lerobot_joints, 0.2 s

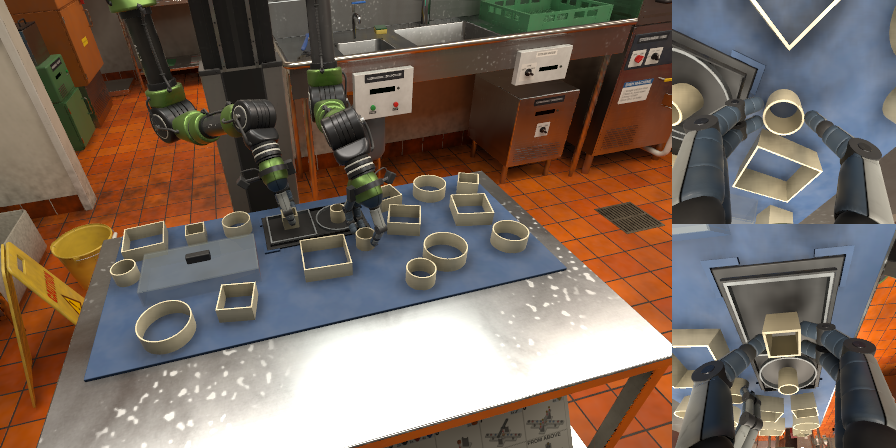R joints -38 -1 111 -17 -72 -139, 442 46 57, 0 18 -98, -100 -1 0, 32, tips 0 -26 145, 12 24 147, -12 23 147. L joints -6 5 103 -18 -71 -153, 553 201 44, 0 0 -100, 94 34 0, 44, tips 0 31 146, 12 -30 147, -12 -30 147. Torso joints 720. Base. Camera 1277 -9 626, -79 16 -59, 24 97 -6
{"right_j1.pos": -38.0, "right_j2.pos": -0.8, "right_j3.pos": 110.7, "right_j4.pos": -17.1, "right_j5.pos": -72.5, "right_j6.pos": -139.5, "right_grip.pos": 26, "right_thumb_x.pos": 0.0, "right_thumb_y.pos": -25.8, "right_thumb_z.pos": 145.4, "right_index_x.pos": 11.5, "right_index_y.pos": 23.5, "right_index_z.pos": 146.8, "right_middle_x.pos": -11.5, "right_middle_y.pos": 23.5, "right_middle_z.pos": 146.9, "left_j1.pos": -6.4, "left_j2.pos": 4.9, "left_j3.pos": 102.5, "left_j4.pos": -17.7, "left_j5.pos": -71.3, "left_j6.pos": -153.5, "left_grip.pos": 35, "left_thumb_x.pos": 0.0, "left_thumb_y.pos": 31.2, "left_thumb_z.pos": 145.6, "left_index_x.pos": 11.5, "left_index_y.pos": -30.1, "left_index_z.pos": 146.7, "left_middle_x.pos": -11.5, "left_middle_y.pos": -30.1, "left_middle_z.pos": 146.7, "t1.pos": 720.4, "forward.pos": 0.0, "left.pos": 0.0, "turn_left.pos": 0.0}

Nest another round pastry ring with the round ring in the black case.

{"right_j1.pos": -38.3, "right_j2.pos": -1.2, "right_j3.pos": 109.2, "right_j4.pos": -18.3, "right_j5.pos": -70.7, "right_j6.pos": -138.1, "right_grip.pos": 14, "right_thumb_x.pos": 0.0, "right_thumb_y.pos": -20.5, "right_thumb_z.pos": 144.4, "right_index_x.pos": 11.5, "right_index_y.pos": 19.0, "right_index_z.pos": 145.9, "right_middle_x.pos": -11.5, "right_middle_y.pos": 18.9, "right_middle_z.pos": 145.9, "left_j1.pos": -6.3, "left_j2.pos": 4.8, "left_j3.pos": 101.8, "left_j4.pos": -17.7, "left_j5.pos": -70.4, "left_j6.pos": -153.2, "left_grip.pos": 28, "left_thumb_x.pos": 0.0, "left_thumb_y.pos": 26.2, "left_thumb_z.pos": 145.6, "left_index_x.pos": 11.5, "left_index_y.pos": -25.1, "left_index_z.pos": 146.7, "left_middle_x.pos": -11.5, "left_middle_y.pos": -25.1, "left_middle_z.pos": 146.7, "t1.pos": 720.4, "forward.pos": 0.1, "left.pos": 0.1, "turn_left.pos": 0.0}
